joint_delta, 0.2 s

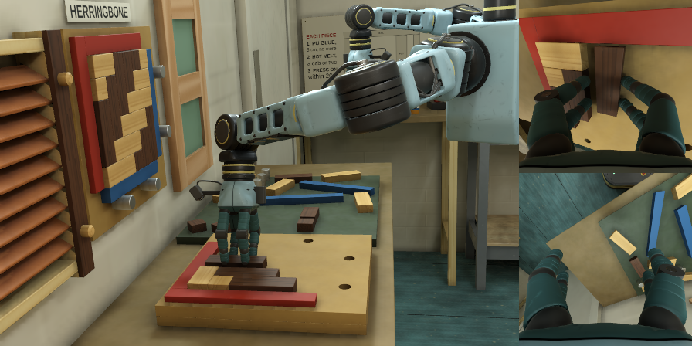R joints 106 45 -94 94 102 -97 -40, 494 -196 248, 0 0 -100, 0 100 0, 112, tips 19 -66 131, 19 66 131, -19 66 131, -19 -66 131. L joints 99 99 -114 110 -109 87 -49, 320 535 66, -14 25 -96, 45 -84 -28, 41, tips 18 28 131, 19 -28 131, -19 -28 131, -19 28 131. Torso joints 750. Base. Camera -368 1252 462, 64 -73 -24, -76 -64 -7

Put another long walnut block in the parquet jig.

R500501500501500500501500 L495509507479495498471501t500500500i500500500m500500500r500500500 B500500500
